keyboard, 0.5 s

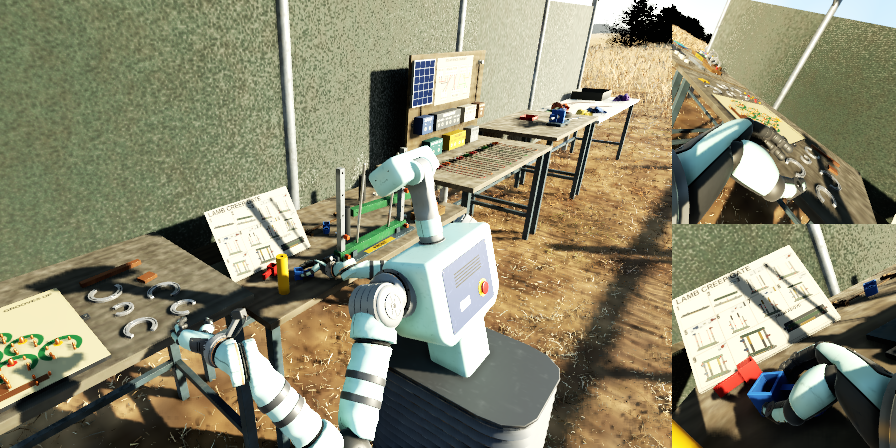R -153 855 1440, -93 31 -20, -21 0 98, 30, tips 12 16 104, 20 59 106, 5 59 105. L -323 572 751, -26 19 95, 97 5 25, 33, tips 12 -16 104, 20 -62 106, 5 -62 105. Base. Camera 883, -1 41 91, 100 2 0

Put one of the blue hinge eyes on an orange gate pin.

R> r55 s1 x15
